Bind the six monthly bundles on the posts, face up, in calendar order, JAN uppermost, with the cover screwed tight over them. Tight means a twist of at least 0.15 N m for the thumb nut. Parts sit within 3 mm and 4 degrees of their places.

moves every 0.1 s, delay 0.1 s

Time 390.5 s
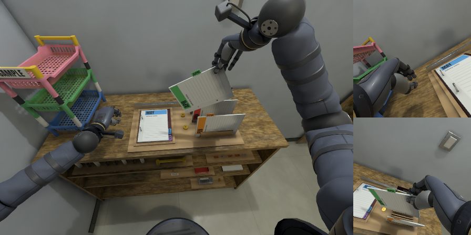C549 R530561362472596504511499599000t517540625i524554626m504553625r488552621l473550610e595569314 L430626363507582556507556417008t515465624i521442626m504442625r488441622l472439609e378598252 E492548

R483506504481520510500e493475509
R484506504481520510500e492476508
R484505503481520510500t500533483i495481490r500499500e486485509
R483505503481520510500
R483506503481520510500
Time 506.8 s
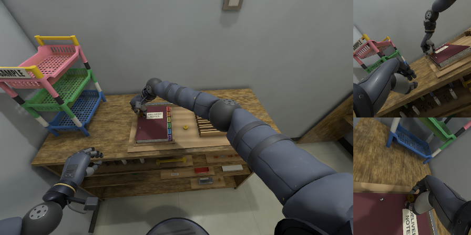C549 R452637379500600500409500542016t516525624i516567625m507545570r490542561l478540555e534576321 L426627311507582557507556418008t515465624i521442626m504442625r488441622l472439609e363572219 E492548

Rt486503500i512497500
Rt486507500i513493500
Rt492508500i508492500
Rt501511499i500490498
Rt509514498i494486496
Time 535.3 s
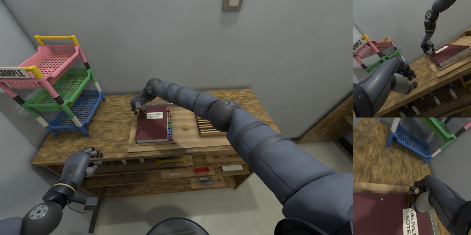C549 R452637379500600500409500542008t509530624i521561626m507545570r490542561l478540555e534576321 L426627311507582557507556418008t515465624i521442626m504442625r488441622l472439609e363572219 E492548

Rt511516495
Rt505500500i496501500
Rt504498500i499504500
Rt503496500i499505500
Rt499497499i502503499
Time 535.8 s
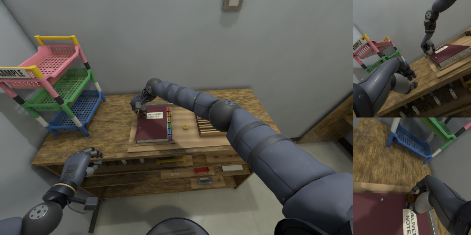C549 R452637379500600500409500542014t515527624i516566626m507545570r490542561l478540555e534576321 L426627311507582557507556418008t515465624i521442626m504442625r488441622l472439609e363572219 E492548

Rt492499500i507501500
Rt487503500i512497500
Rt486507500i513494500
Rt492508500i508492500
Rt501511499i500490498
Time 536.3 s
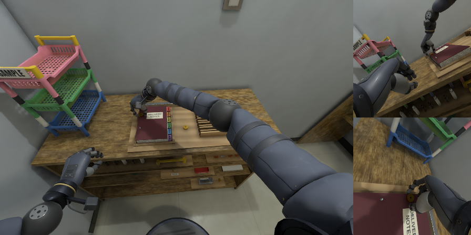C549 R452637379500600500409500542008t500530624i530562625m507545570r490542561l478540555e534576321 L426627311507582557507556418008t515465624i521442626m504442625r488441622l472439609e363572219 E492548

Rt509514498i494486496
Rt511514497i492485495
R500500500t513509499i494490497
Ri494490496
Rt513510498i494490495
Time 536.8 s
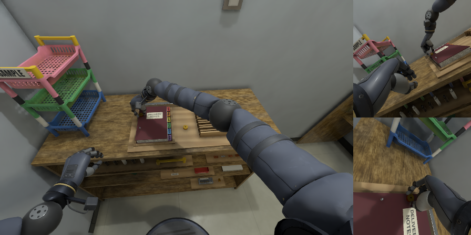C549 R452637379500600500409500542004t504533624i526558625m507545570r490542561l478540555e534576321 L426627311507582557507556418008t515465624i521442626m504442625r488441622l472439609e363572219 E492548

Rt513511497
Rt514512496i494489495
Rt514513496i494488495
hold
Rt513515495i497486495
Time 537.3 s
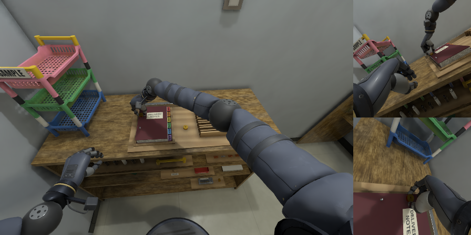C549 R452637379500600500409500542009t509530624i519562625m507545570r490542561l478540555e534576321 L426627311507582557507556418008t515465624i521442626m504442625r488441622l472439609e363572219 E492548

hold
Rt506498500i497502500
Rt504495500i498505500
Rt502496500
Rt496498500i505502500
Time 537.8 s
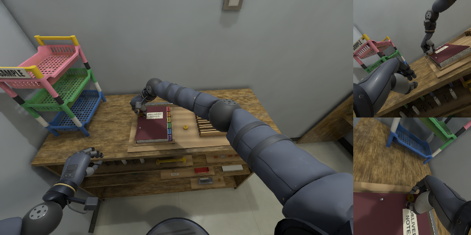C549 R452637379500600500409500542016t515525624i516566626m507545570r490542561l478540555e534576321 L426627311507582557507556418008t515465624i521442626m504442625r488441622l472439609e363572219 E492548

Rt489502500i510499500
Rt486506500i514495500
Rt489508499i510493499
Rt497509499i503491498
Rt506512499i496488497
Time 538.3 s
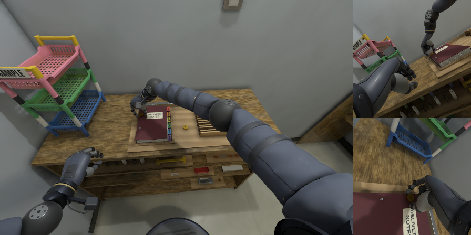C549 R452637379500600500409500542005t500532624i530560625m507545570r490542561l478540555e534576321 L426627311507582557507556418008t515465624i521442626m504442625r488441622l472439609e363572219 E492548

Rt511514498i492485496
Rt513510499i494489497
Ri494490496
Rt513510498
Rt513511497i494489495
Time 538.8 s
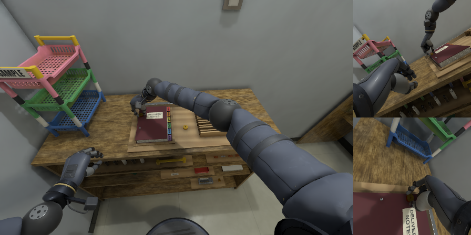C549 R452637379500600500409500542003t504533624i526558625m507545570r490542561l478540555e534576321 L426627311507582557507556418008t515465624i521442626m504442625r488441622l472439609e363572219 E492548

Rt514511496i494489495
Ri494488495
Rt515513496i495488495
Ri496487495
Rt513515495i497486495
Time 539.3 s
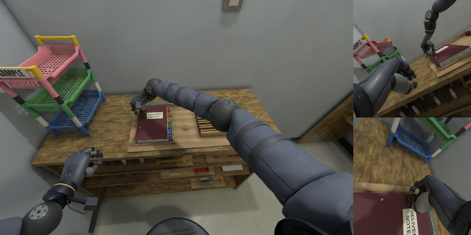C549 R452637379500600500409500542009t508530624i520561626m507545570r490542561l478540555e534576321 L426627311507582557507556418008t515465624i521442626m504442625r488441622l472439609e363572219 E492548

Rt508514495i498487495
Rt506507498i498494498
Rt506498500i499503500
Rt506495500i499505500
hold
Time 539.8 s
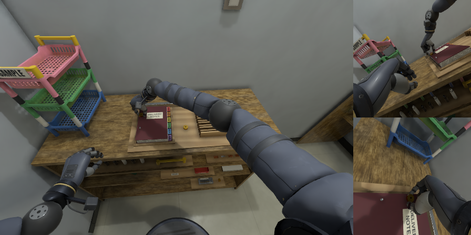C549 R452637379500600500409500542014t515527624i516565626m507545570r490542561l478540555e534576321 L426627311507582557507556418008t515465624i521442626m504442625r488441622l472439609e363572219 E492548

hold
Rt500499500
hold
Rm500500501
Rt499501501i500501500m500500502r500498503l500500502
hold
Rt499498501i500504500m499500502r500498504
R500496500r500500502l500500502
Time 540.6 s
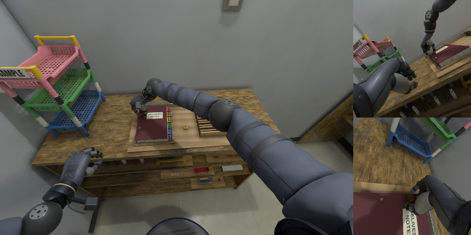C549 R452637379500600500409500542017t515524625i515568626m507545571r490540564l478540557e534576321 L426627311507582557507556418008t515465624i521442626m504442625r488441622l472439609e363572219 E492548

R500490500t500498500m500500502
R503483499m500499501
R508478498m500499501l501499501
R521477496m500499501
R534479492e547489509
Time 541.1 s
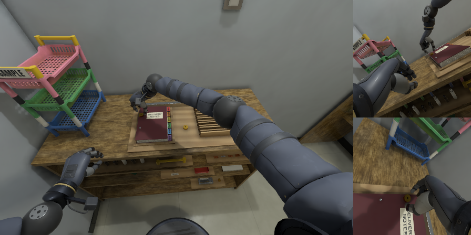C549 R454629379500600500409500542021t515522625i515571626m506544574r490540566l479540559e542572323 L426627311507582557507556418008t515465624i521442626m504442625r488441622l472439609e363572219 E492548

R550485489e562491505
R561492486500499501500e571496498
R569499484e573500491
R570504483
R566510484
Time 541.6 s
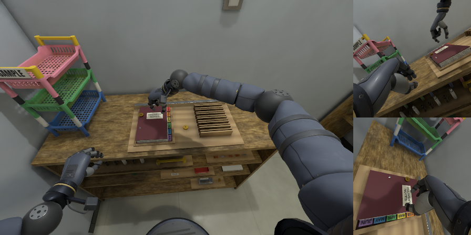C549 R487625371499600501409499542020t515522625i515571626m506543574r490540566l479539559e578570321 L426627311507582557507556418008t515465624i521442626m504442625r488441622l472439609e363572219 E492548

R560516486
R547521489
R533522492
R518518496e512503492
R508513498
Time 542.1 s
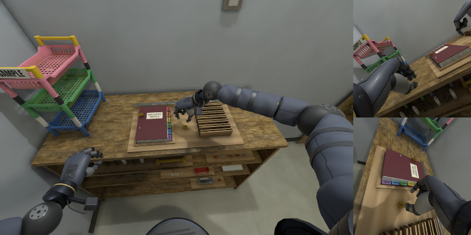C549 R509633366499600500409499542020t515522625i515571626m506543574r490540566l479539559e596574312 L425627311507582557507556418008t515465624i521442626m504442625r488441622l472439609e363572219 E492548

R502506500
hold
hold
hold
R500500500
hold
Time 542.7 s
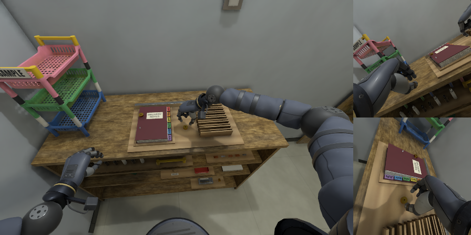C549 R510636366500600500409499542020t515522625i515571626m506543574r490540566l479539559e596574312 L426627311507582557507556418008t515465624i521442626m504442625r488441622l472439609e363572219 E492548

hold
R500504500
R500508500
R500513500
R500516500
R500517499
R500515500
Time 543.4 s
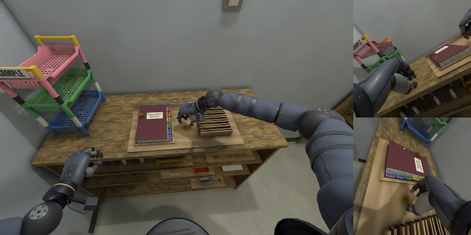C549 R510643366500600500409500542020t515522625i515571626m506543574r490540566l479539559e595577311 L426627311507582557507556418008t515465624i521442626m504442625r488441622l472439609e363572219 E492548

R500511500
R500508500
hold
hold
hold
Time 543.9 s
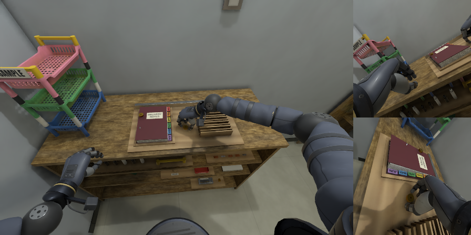C549 R510646366500600500409499542020t515522625i515571626m506543574r490540566l479539559e594579311 L426627311507582557507556418008t515465624i521442626m504442625r488441622l472439609e363572219 E492548

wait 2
Rt500506500i500495500
hold
Rt500506500i500495500
Rt500505500i500494500
Rt500505500i500495500
